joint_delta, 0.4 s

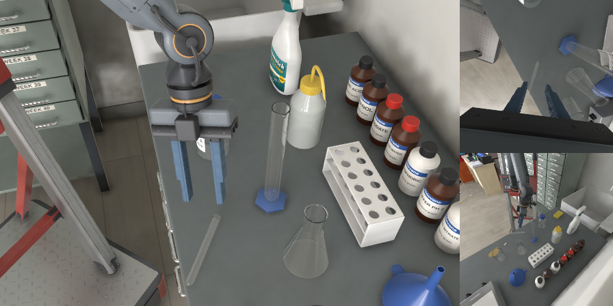R joints -26 17 120 -31 41 -59, 554 139 119, 24 -25 -94, 93 32 16, 48. Torso joints 581. Camera 840 -262 773, -34 57 -75, 86 51 0

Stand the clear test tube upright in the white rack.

R516592426559560483500
